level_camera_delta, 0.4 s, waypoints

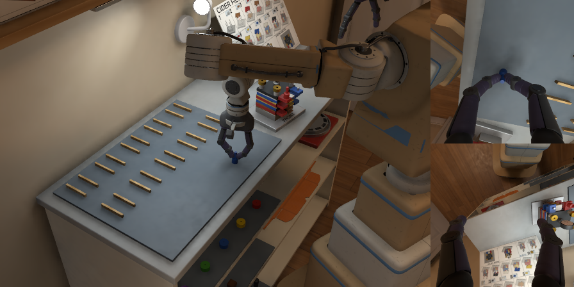R 438 605 1331, 0 100 0, -85 0 -53, 126, tips 0 -74 146, 0 74 147. L 57 832 1006, 0 100 0, -97 0 24, 3, tips 0 11 146, 0 -9 146. Base. Camera 871, 0 62 78, 100 0 0

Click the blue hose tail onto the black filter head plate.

L500494500500500500497t500487494i500520490 B500500500
